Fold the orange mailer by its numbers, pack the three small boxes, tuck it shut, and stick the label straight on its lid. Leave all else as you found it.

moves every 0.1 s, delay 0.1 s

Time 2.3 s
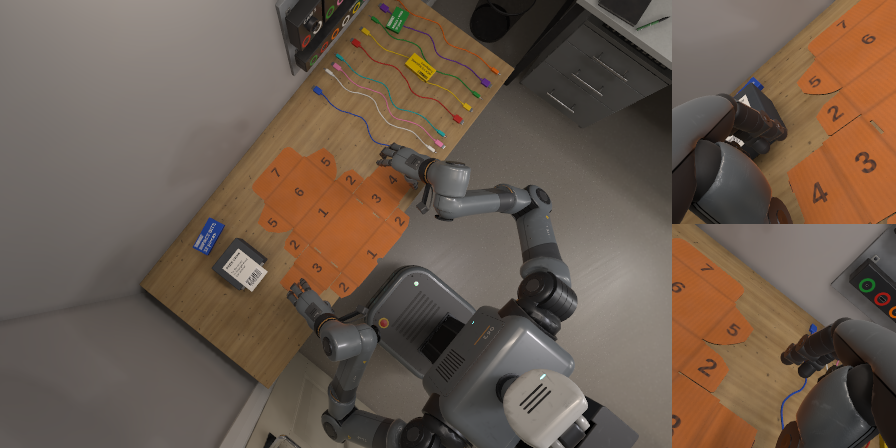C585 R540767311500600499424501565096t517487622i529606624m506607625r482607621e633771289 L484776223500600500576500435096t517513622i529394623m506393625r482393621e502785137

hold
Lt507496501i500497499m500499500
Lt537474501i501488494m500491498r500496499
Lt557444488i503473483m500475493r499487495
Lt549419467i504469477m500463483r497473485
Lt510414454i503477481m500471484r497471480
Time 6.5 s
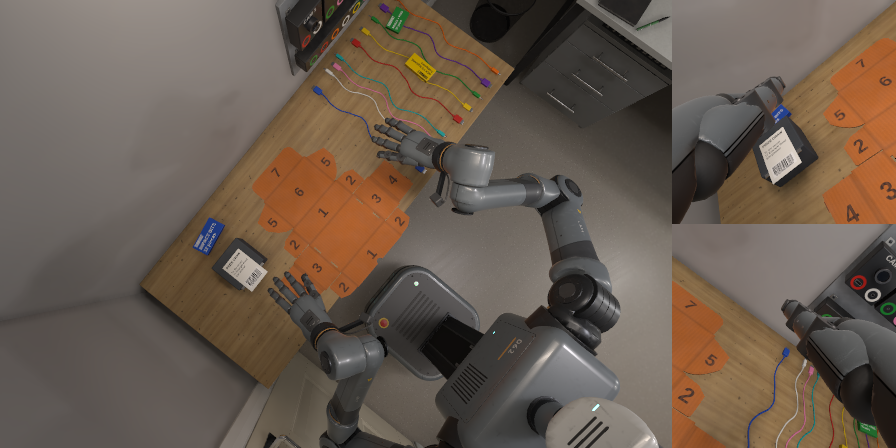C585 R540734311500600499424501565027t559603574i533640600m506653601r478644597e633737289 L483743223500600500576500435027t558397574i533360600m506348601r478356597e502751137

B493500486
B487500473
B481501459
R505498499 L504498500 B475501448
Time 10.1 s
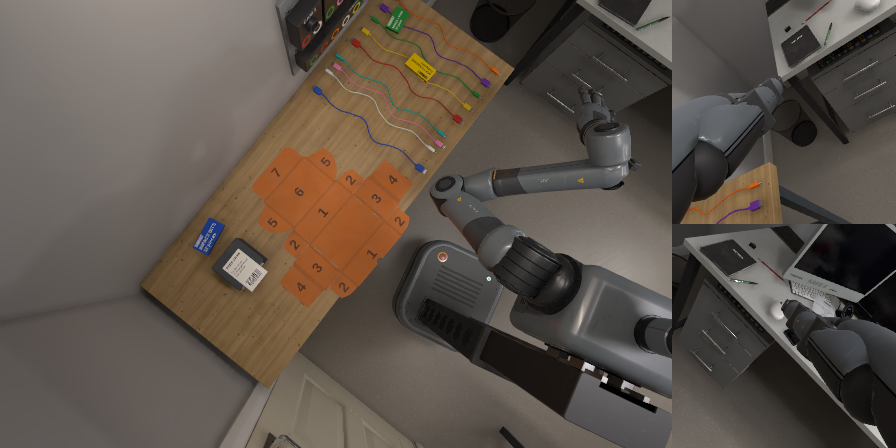C585 R751734300499600499543501590027t559603574i533640600m506653601r478644597e753737204 L652743332500600499457500410026t558397574i533360600m506348601r478356597e572751292

B499499513
R499500501 B499499519
L501501502 B499499526
B500499532
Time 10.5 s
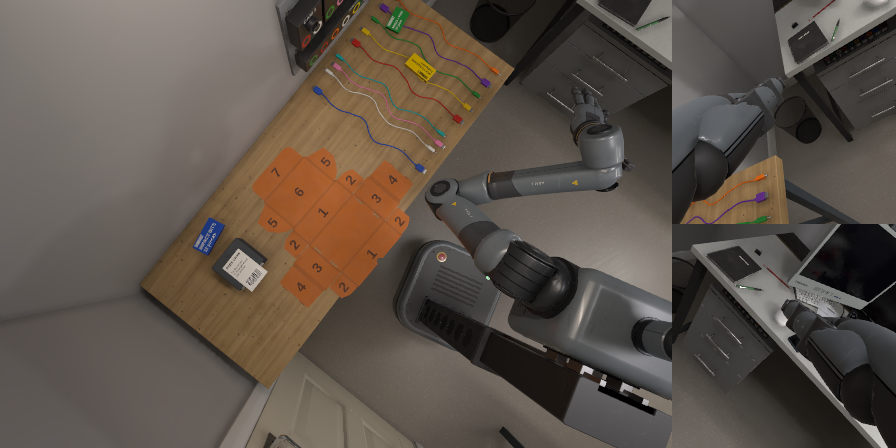C585 R746733305499600500538501592027t559603574i533640600m506653601r478644597e753737211 L645742332501600500461500408026t558397574i533360600m506348601r478356597e567751288

L498500500 B500499539
R498499500 B500499545
B499499552
B499499556
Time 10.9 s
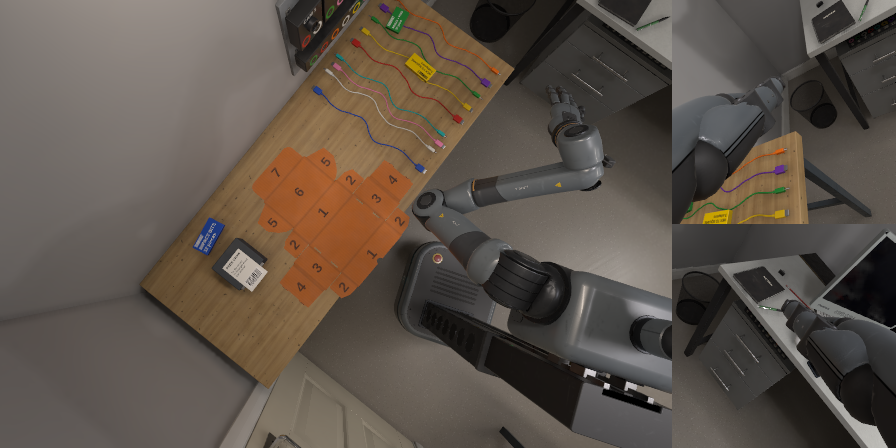C585 R733733318499600500527501596027t559603574i533640600m506653601r478644597e751737227 L629743332501600500473500404026t558397574i533360600m506348601r478356597e556751278

B499499561
R499500500 B499499566
L499500500 B499499570
B500499574
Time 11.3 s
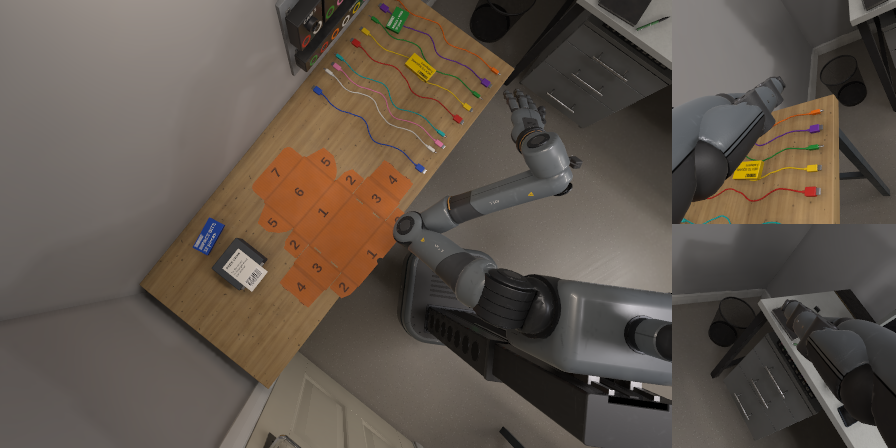C585 R709733334499600499508501600027t559603574i533640600m506653601r478644597e744737249 L605743328500600500492500400026t558397574i533360600m506348601r478356597e544751260

B500499577
B499499580
Li500497496 B499499582
B499499583
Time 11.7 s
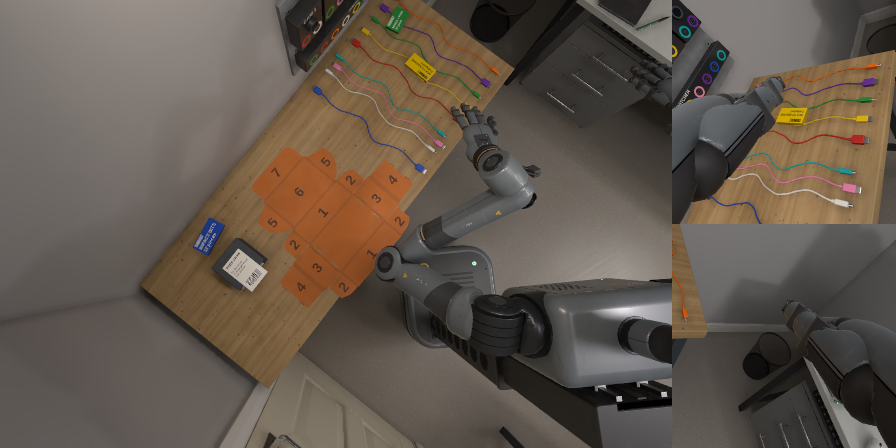C585 R677734348500600499484501599027t559603574i533640600m506653601r478644597e731737273 L576743318501600500515500401026t558397574i533360600m506348601r478356597e533751236

B500499584
B500498584
B500498584
B499498583
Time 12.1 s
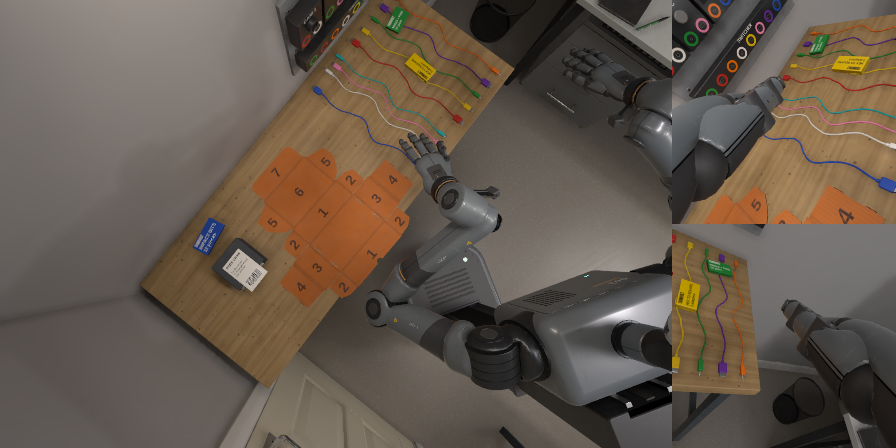C585 R639733353500600499460501592027t559603574i533640600m506653601r478644597e710737295 L550743299501600500540500408027t558397574i533360600m506348601r478356597e529751209

B500498581
R500499499 B500498579
B500498577
B500498574
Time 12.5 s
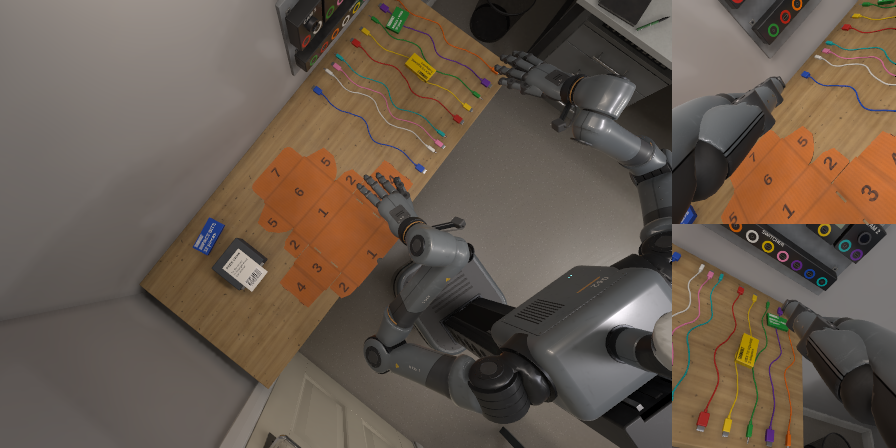C585 R603733350500600499439501579027t559603574i533640600m506653601r478644597e686737311 L530743275500600500561500421027t558397574i533360600m506348601r478356597e531751183

B500498569
B500498565
B500498561
R501500500 B501498556
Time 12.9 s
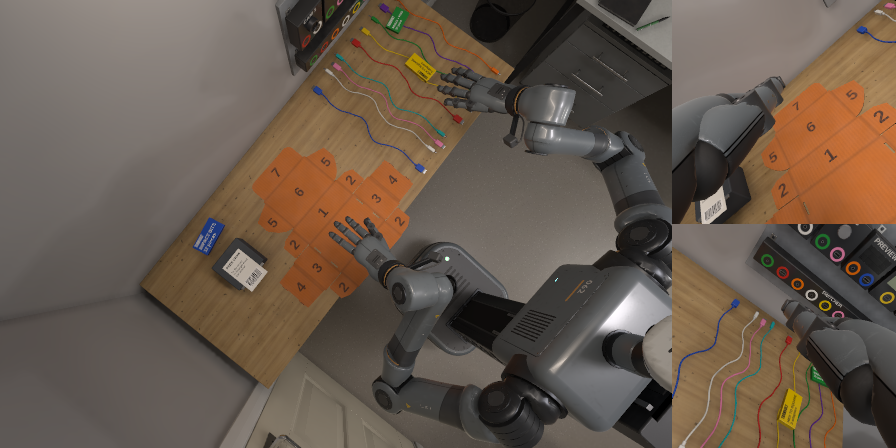C585 R574733339500600499423501564027t559603574i533640600m506653601r478644597e664737318 L518743251500600501576500435027t558397574i533360600m506348601r478356597e537751162

B501498551
R501500501 B501498545
B500498540
L501499501 B500498533
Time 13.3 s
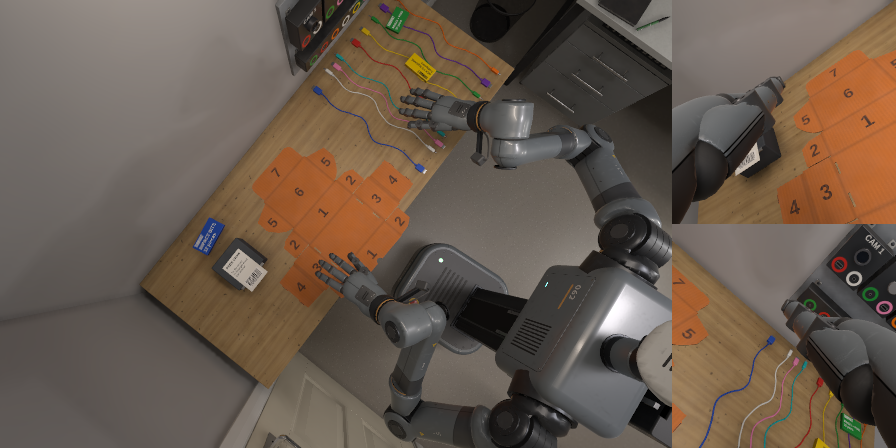C585 R554733329500600499415501552027t559603574i533640600m506653601r478644597e648737321 L512743233500600501585500447027t558397574i533360600m506348601r478356597e544751149

B500498526
B501498518
R501500501 B501498512
B500498506
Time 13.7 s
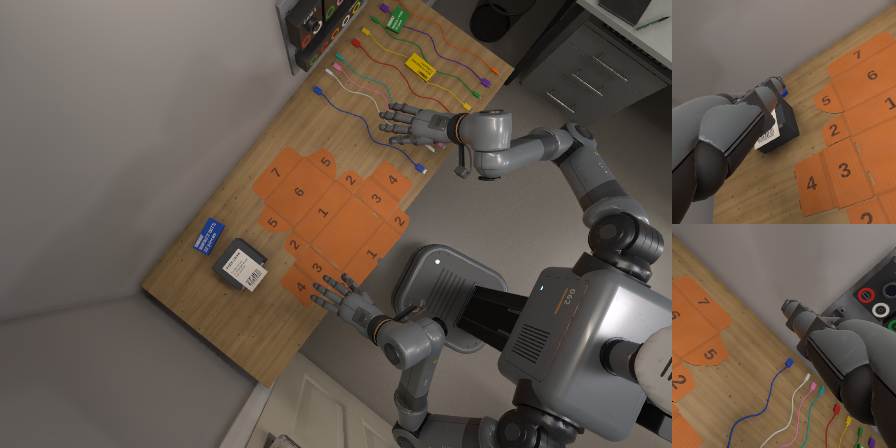C585 R546733323500600500411501546027t559603574i533640600m506653601r478644597e641737322 L510742224500600501589500454027t558397574i533360600m506348601r478356597e548751144

R501500501 L500500501
Li500500499
hold
Li500500499
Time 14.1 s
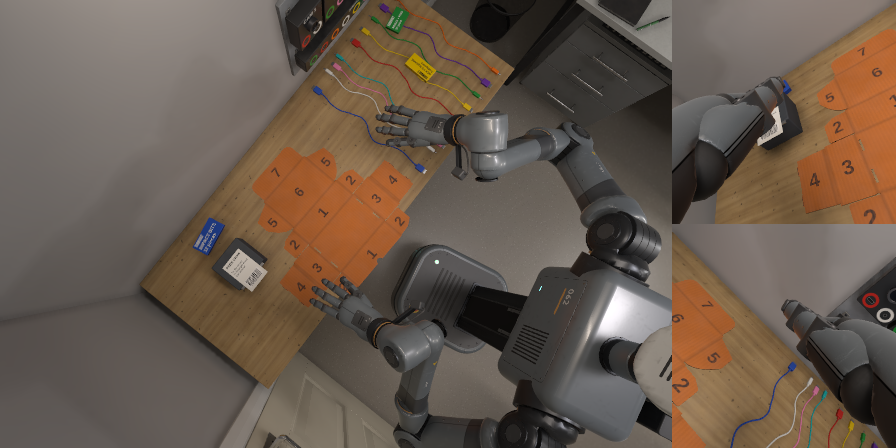C585 R545733322500600499411501545027t559603574i533640600m506653601r478644597e641737322 L510742223500600501589500454026t558397574i533360600m506348601r478356597e548751143

Li501496495
hold
hold
R501520491499499498500 L493517500499505499500 B500500500
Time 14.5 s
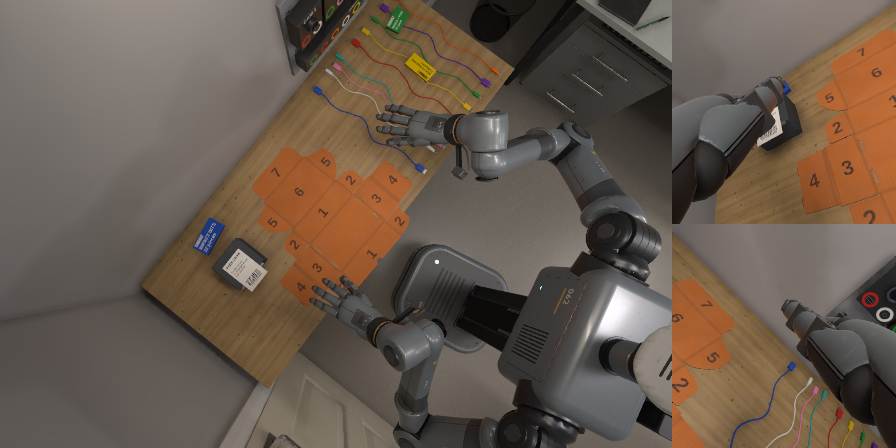C585 R545733322500600499411501545027t559603574i533640600m506653601r478644597e641737322 L510743224500600501589500454026t558397574i533361601m506348601r478356597e548751144

R502540483498498496500 L486534501497511497500
R501548480498497496500 L483542501496513496500
R501547480498497496500 L482541501497512496500
R502547479498497496500 L483541502497512496500
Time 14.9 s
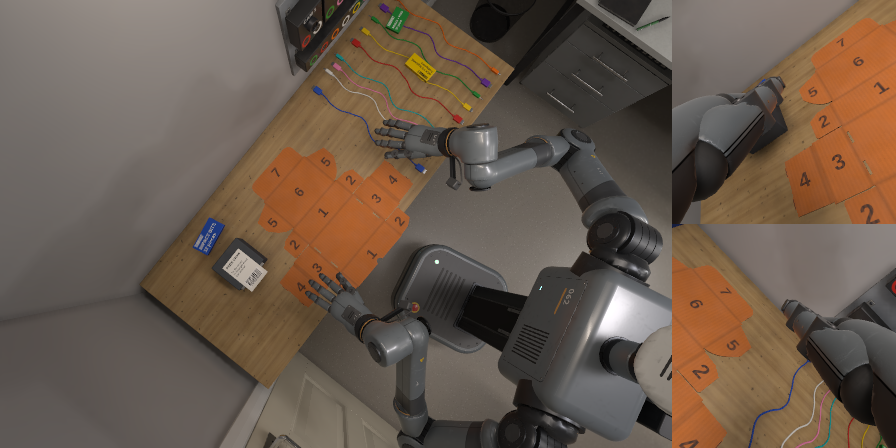C585 R546750316506600497410506542027t559603574i533640600m506653601r478644597e646743318 L504757224504600496581494441026t558397574i533361601m506348601r478356597e551752139

R502547480498498496500 L484540502497512497500
R501547480498498495500 L484541501496513497500
R501547480498497495500 L483541501496513497500
R501547480498497496500 L483541502497512497500
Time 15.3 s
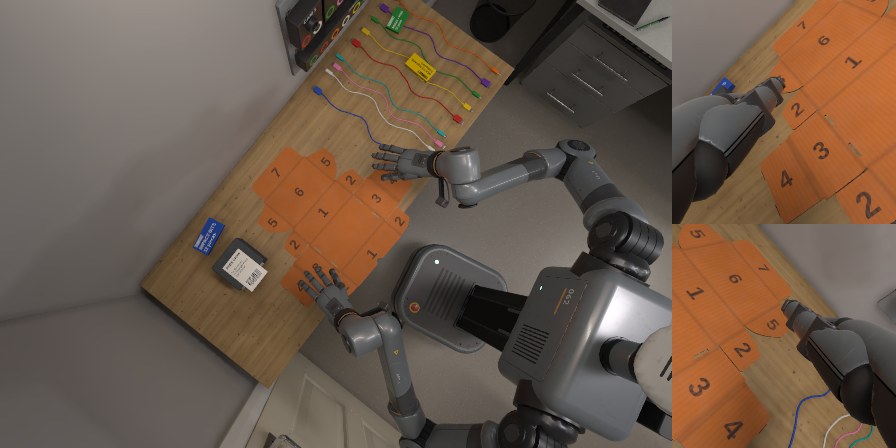C585 R547770306513599495409514539027t559603574i533640600m506653601r478644597e649748313 L497774225508599488567486428026t558397574i533360601m506348601r478356597e550751138

R502548480498498496500 L483540502497512497500
R502547480498498496500 L484540502497512497500
R502544482498497496500 L485537501498511497500
R501527489 L491523501499507498500
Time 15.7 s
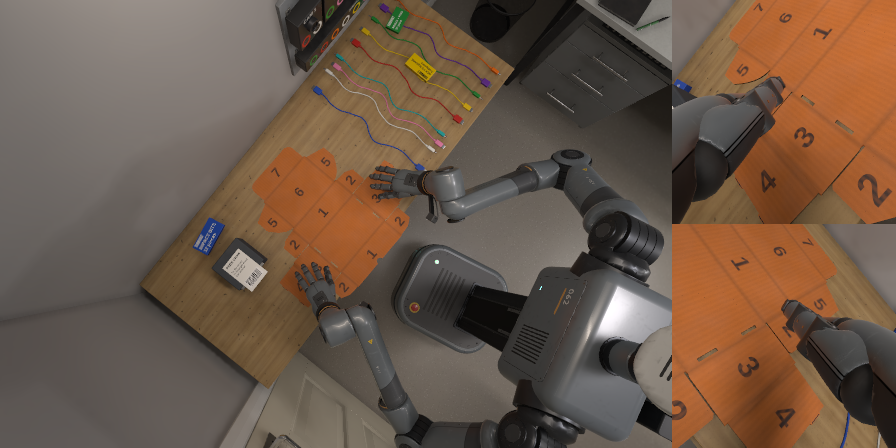C585 R548791298520598493409521535027t559603574i533640600m506653601r478644597e650753308 L490792225511598482552479417026t558397574i533360601m506348601r478356597e547750141

R500509496
hold
hold
hold
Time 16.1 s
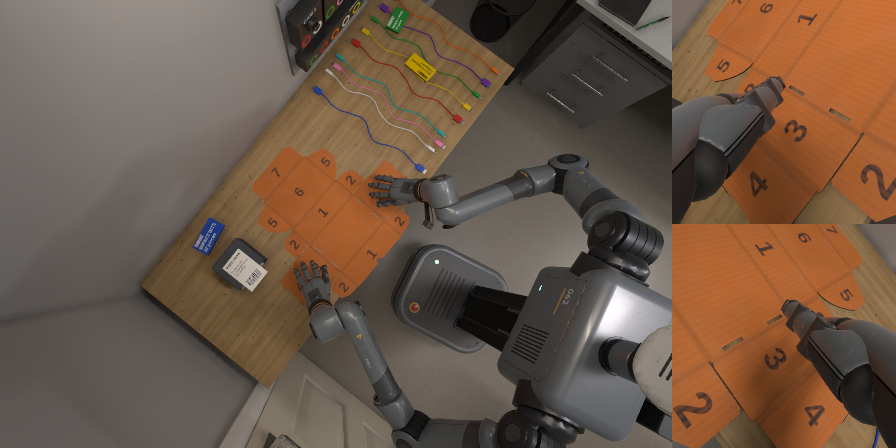C585 R548796296521597492408522534027t559603574i533640600m506653601r478644597e650753307 L489796225511597481548478415026t558397574i533360601m506348601r478356597e547750142

hold
hold
R500499501
hold
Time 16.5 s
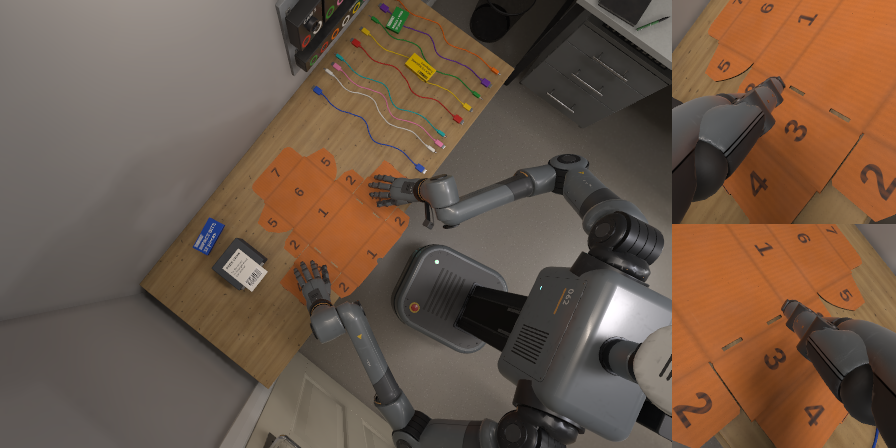C585 R548796296521597492408522534027t559603574i533640600m506653601r478644597e650753307 L488796225511598481549478416026t558397574i533360601m506348601r478356597e547750142

hold
hold
R501518502 L501518502
R502534503 L502534504
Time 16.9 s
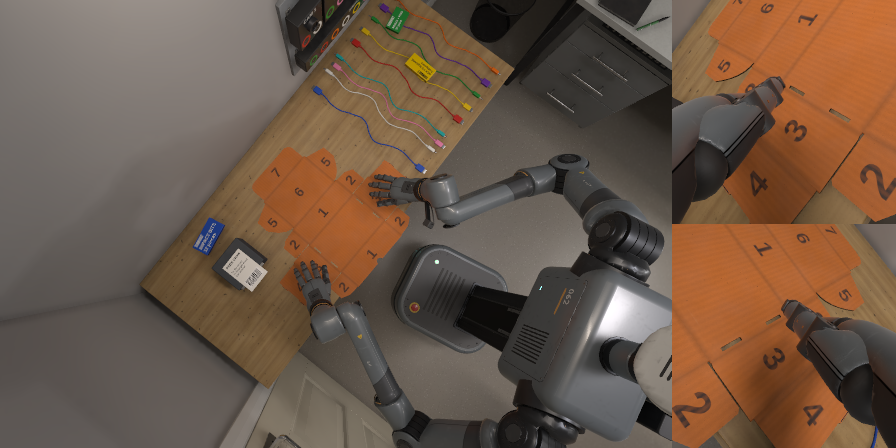C585 R548798296521598492408522534027t559603574i533640600m506653601r478644597e650753307 L489798226511598481549478416026t558397574i533360600m506348601r478356597e547751142

R502530502 L502530503
R500517501 L501517502
R500511500 L500511500i500497496
R501510499 L500510499
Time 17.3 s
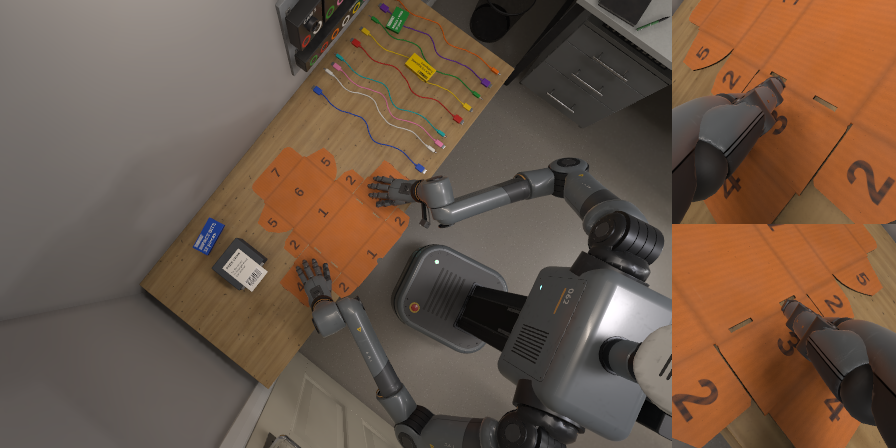C585 R549808297521597492408522533027t559603574i533640600m506653601r478644597e651755305 L489808227511597481549478416026t558397574i533360600m506348601r478356597e549752144

R500506499 L501506499m500499500
R500503500 L501504500
Rm500499501 Lm500501502
hold
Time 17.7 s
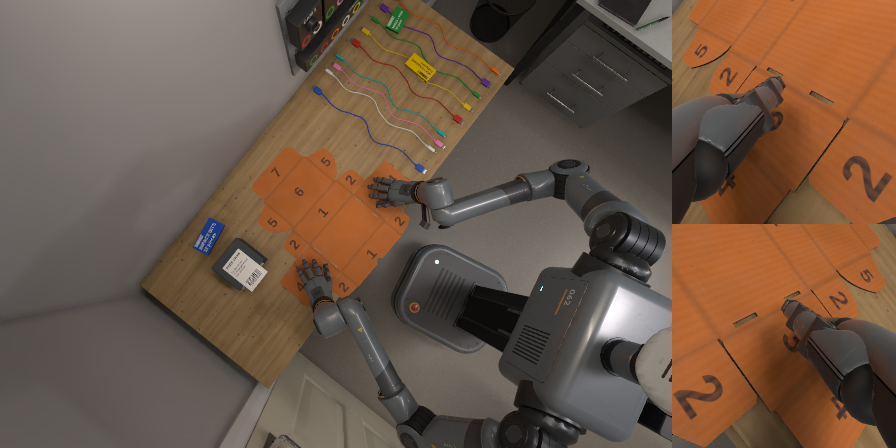C585 R549810297520598493408522534027t559603574i533640600m506654600r478644597e652755304 L489809226510598482549479415028t558397574i533360600m506345599r478356597e550753144

L500503500m500501501
R499502500m500498502 L500504500m500501501
R501504500 L502505500m500502502
R508503498m500498503 L509505498m500503504
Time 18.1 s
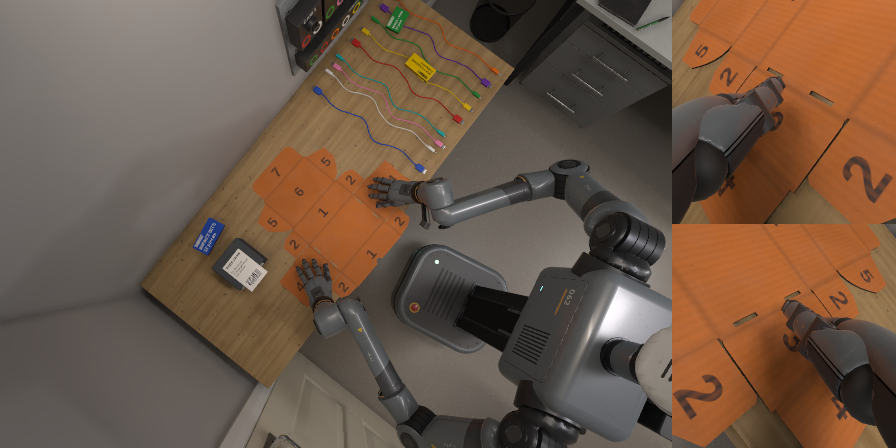C585 R549810297520598493408521534027t559603574i533640600m506654600r478644597e652755304 L489809226510598482549480415028t558397574i533360600m506345599r478356597e550753144

R517503496 L518504495m500504505
R522502494 L524503493i500497496m500505506
R522501494 L524503493m500507507
R514501496 L515504495i500497495m500507507
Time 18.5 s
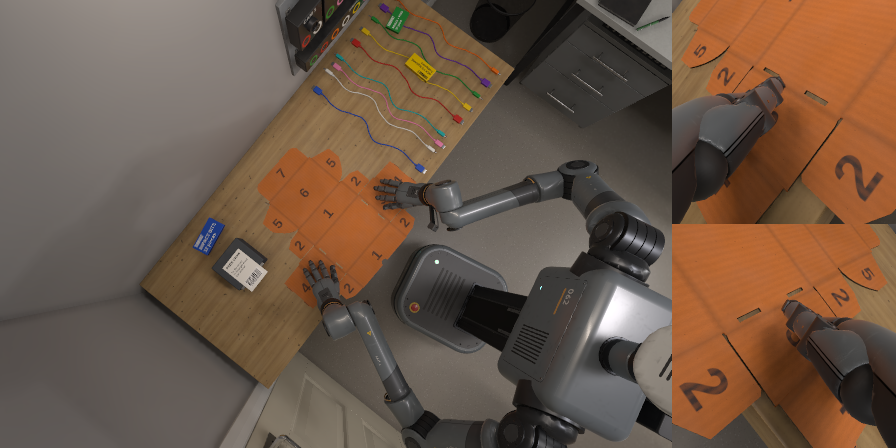C585 R557810295520598493408521534028t559603574i533640600m506656598r478644597e660754303 L497810225509598483550480415028t558397574i533359599m506345598r478356597e555755139

Rm500496505 L506504498i500500498m500507507
Rm500496505 Li500500499m500505506
Lm500506508
Li500497495m500505506
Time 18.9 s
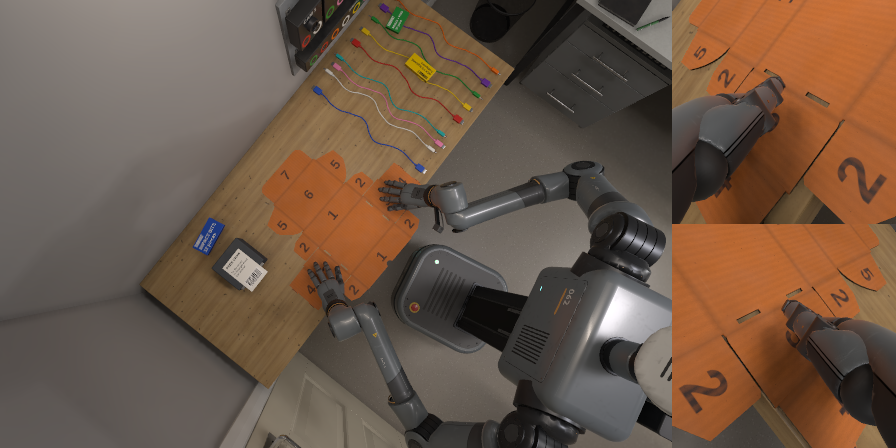C585 R558810294519598493408521534028t559603574i533640600m506655600r478644597e661754303 L498810224509598483549481415027t558397574i533361601m506346599r478356597e556755138

Rm500496504 Li501496494m500507508
R501502500 L502504499i501496494
R509502498m500495505e506496503 L509504496i500497496
R517502495m500493507 L518504493i500500499m500508508
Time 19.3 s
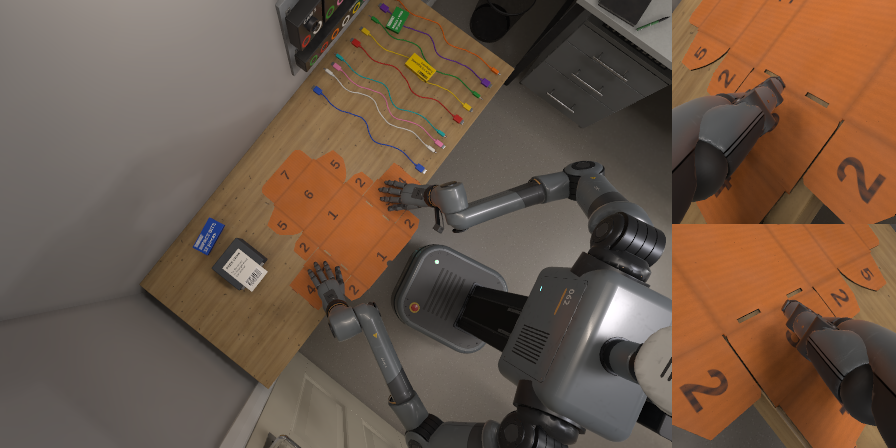C585 R559810294520598493408521534028t558603574i533640600m506655599r478644597e662753303 L499810224509598483550481415028t558397574i533359599m506345599r478356597e556755137

R522502493 L523504492497501498500m500508509
R522501493 L522504493i500500499
R514502496m500493507 L514505495i500496495m500508509
Rm500493508 L506505497
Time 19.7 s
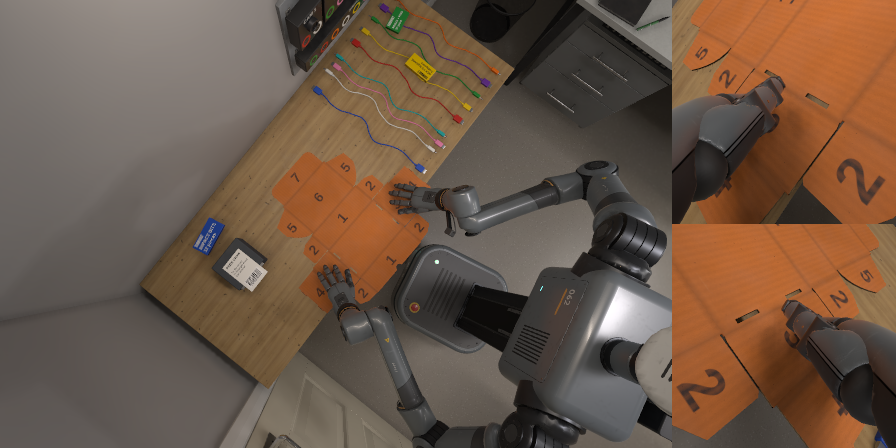C585 R567810291519598493408520534027t558603574i533640600m506652601r478644597e669751302 L507809222509598483549481415027t558397574i533361601m506346600r478356597e561756134

Rm500493508 Li501495494m500509509
Li500497496
R501501501m500495505 L502502498i500500499
R501489501m500496505 L502490498
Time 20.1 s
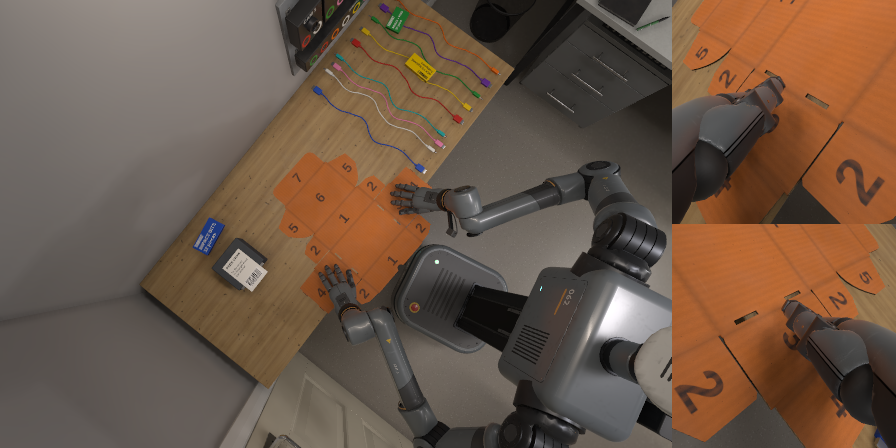C585 R567810292519598493408520534026t558603574i533640600m506651603r478644597e669751302 L507809222509598483549481415027t558397574i533359599m506347601r478356597e561756133

R500477502m500496504 L503479500498501498500i500501500
R496479510500495501500m500501499 L510485510502503503500i501496495m500505505
R492491518501490505500m500504495 L519499520506505508500m500495495
R489500525501487507500m500505495 L525509526508506510500m500493493
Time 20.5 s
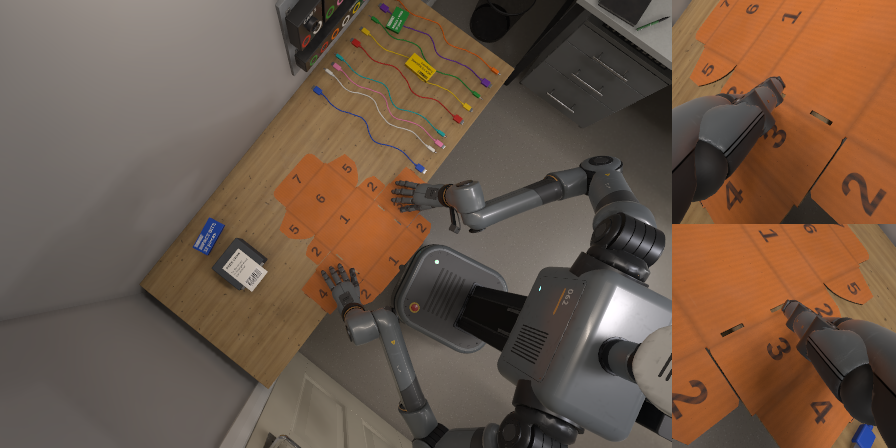C585 R565803296517598495405518527025t558603574i533640600m506650605r478644597e670748306 L511805226504599486547486413023t558397574i533361601m506354608r478356597e563757133

R488504528501486508500 L526513528510506511500
R488506529501486509500 L525515528510507512500m500497497
R488506528501486509500 L525514526510507512500
R487505527501486508500 L526514526511507512500i500501500
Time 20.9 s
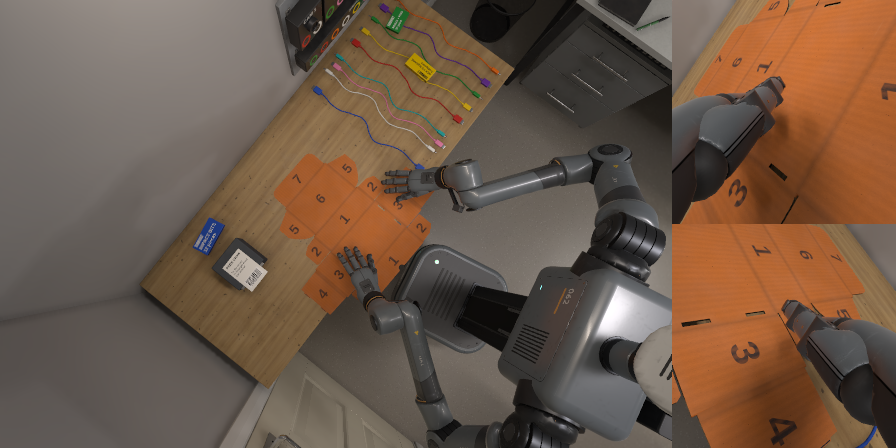C585 R559805308505600499400506506027t558603574i533640600m506653602r478644597e670742312 L521810238485599501538507408027t558397574i533360600m506347602r478356597e573761134

R488505528501486508500 L526514527511507511500
R488506528501486509500 L525515527510506511500i500497496
R488507528501486509500 L523515524509506511500
R488507528501485508500 L518515518507505508500
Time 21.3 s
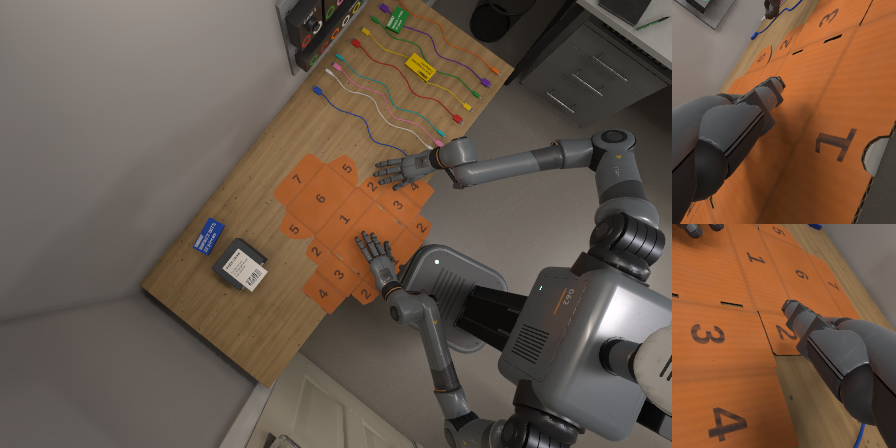C585 R553807321493600500402493484027t558603574i533640600m506653602r478644597e665734320 L532816251470594518527526407026t558397574i533361601m506347602r478356597e586766139

R488506529501485508500 L511514511505503505500
R488506530501486508500 L505514505
R488506529501486508500 L501513501501500501500
R486507528501486508500 L499512500503500504500i500497496
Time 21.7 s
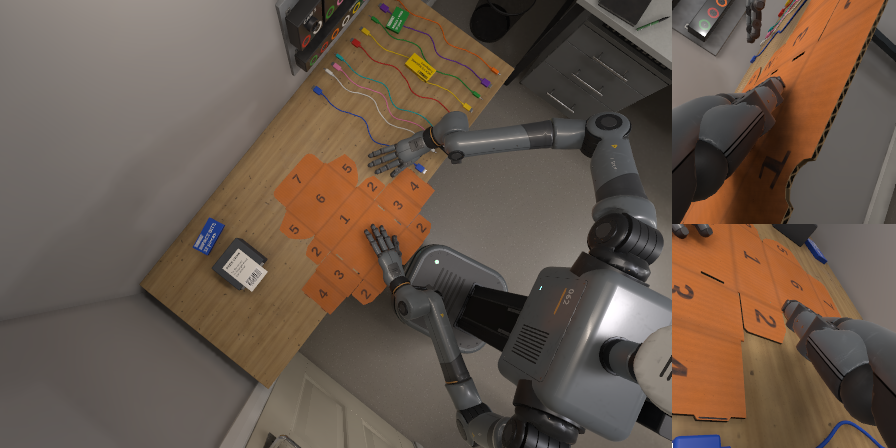C585 R548810334481598499409482463027t558603574i533640600m506653602r478644597e656729325 L534821254466591524523533408028t558397574i533358598m506347602r478356597e593768142

R484509528501487508500 L498511500505500507500t499500500
R483513523500491506500 L497512501504500508500t499500501
R483516517500495503500 L496513501504500509500i500499497
R483517513 L496513501503500509500i500499497
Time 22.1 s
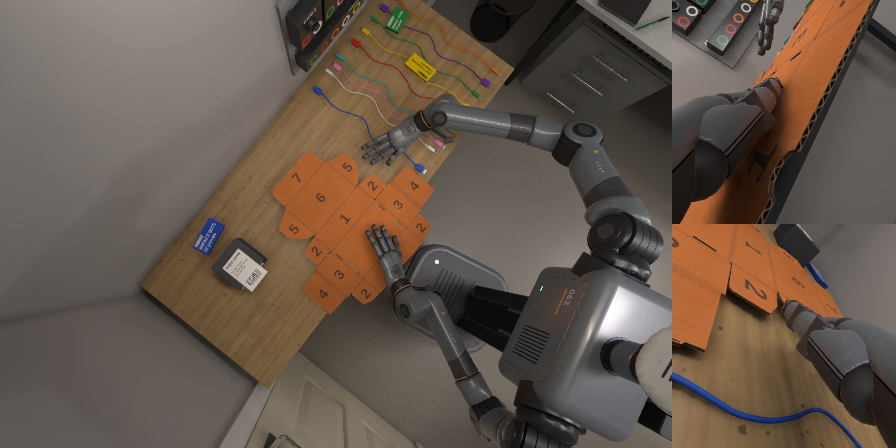C585 R540814343472596496417474451027t558603574i533640600m506653602r478644597e643738321 L534822255456583535518546413027t555396574i533358597m506347602r478356597e604768147

R483516510 L496513500501499508500i500499497
R483511498 L496512499499499505500t502501501i500499497
R481506486 Lt503501501i500503501
R479502478 Lt505502500i500501498
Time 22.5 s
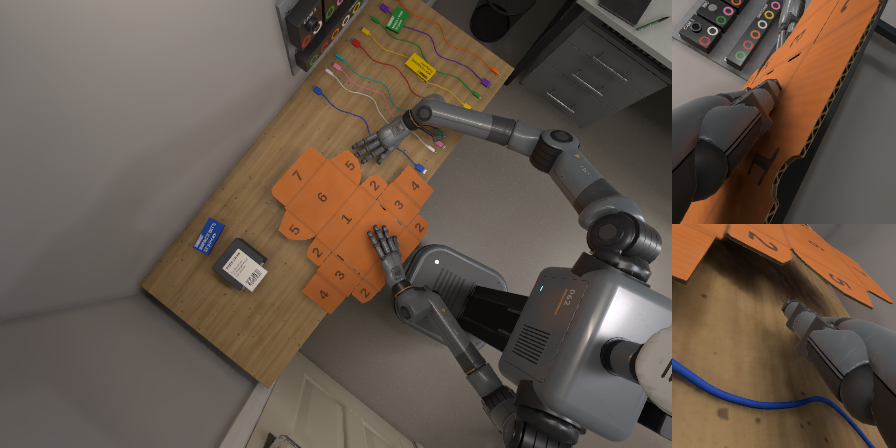C585 R533819342472596496417474451027t558603574i533640600m506653602r478644597e633741319 L533823256451577540514553416028t554395574i534355594m506347601r478356597e609768152

R476501473 L497509498t506502500i500501498
R474501472 Lt504502500i500500497
R475500474 L498508498494499500500t506502500i500501500
R482500485501499502500 L498505497492499497500t505502500i500502502
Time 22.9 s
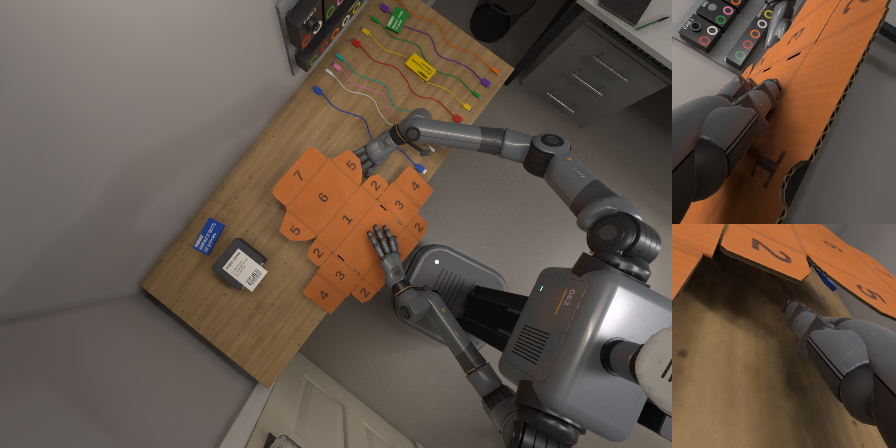C585 R523819330473596496417475451027t558603574i533640600m506653602r478644597e629742316 L533824256451578539515552416028t554395574i534355591m506346600r478356597e609768152

R488499495501498504500 L499502496489499494500i500502503
R492499501501499504500 L500500496488499492500t508503501i500502503m500503503
R491499501501499504500m500501498 L501499497489499490500t508504501i500502504
R492499501502498503500 L504502500492501489500t508504500i500502504
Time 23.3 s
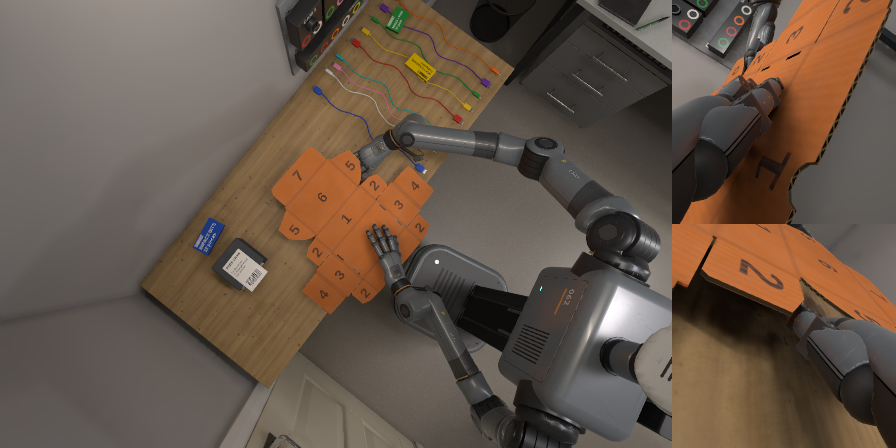C585 R518819329467594497420471448027t558603574i533640600m506653602r478644597e626744315 L534822255461587530520540411030t559397574i534356592m506346600r478356597e598768144

R492498501502498503500m500501499 L507506504495502489500t506503500i500502505m500503504
R492498501501498504500m500499500 L510508507496503489500t502501500i500503504
R493499501501499504500m500499501 L511508507496503490500t502501500i500503504m500504505
R495499501m500499501 L508510504496503493500t498499500m500505506
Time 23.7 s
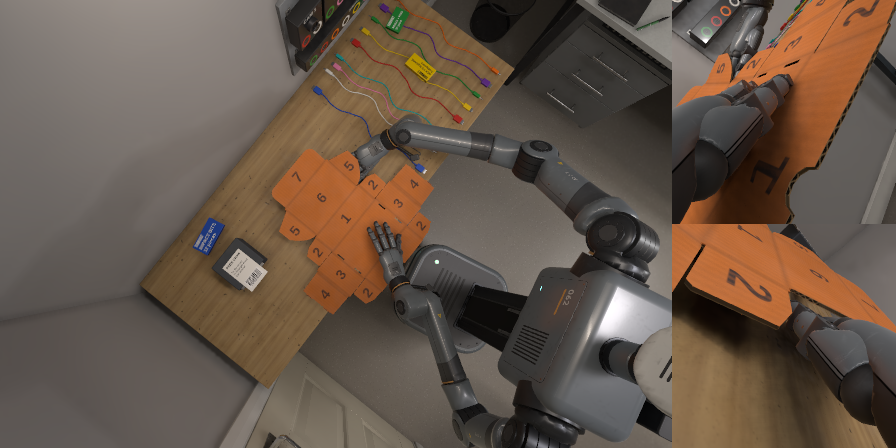C585 R515818329462593499423468445027t558603574i533640600m506653601r478644597e624745313 L538823258475592531523536410033t564400574i534355593m506345598r478356597e587767141

Ri500503496m500499501 L504512501t495497500i499504505m500506506r500500499
Ri500503495m500500501 Li499504506m500506507
Ri500503495 Lt495498500m500507508r500501501
Ri500504494 Lt496498500
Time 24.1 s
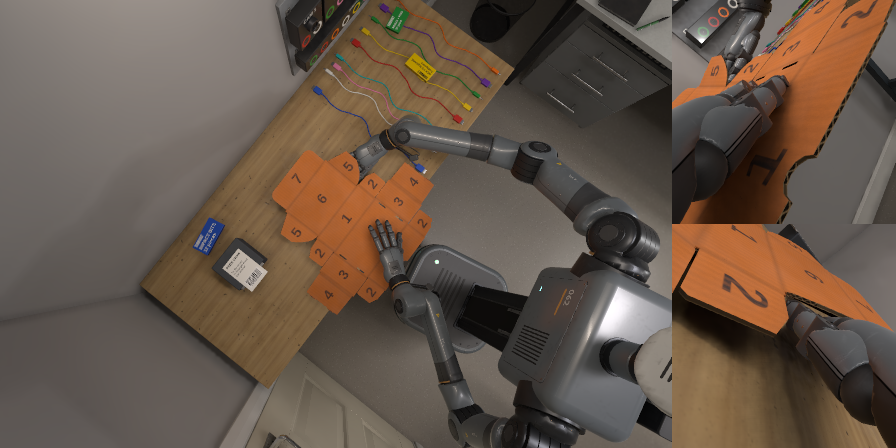C585 R514818329462592499423467445027t558603574i533640600m506653602r478644597e623745313 L539824258478592532523537410032t560398574i534354592m506344598r478355595e586767141

Ri501504494m500499500 Li499507509m500508509
Ri500504494 Lr500502502
Ri500503494m500501499 Lt499500500i499509510m500509510
Ri500503494 Li499509510m500509510
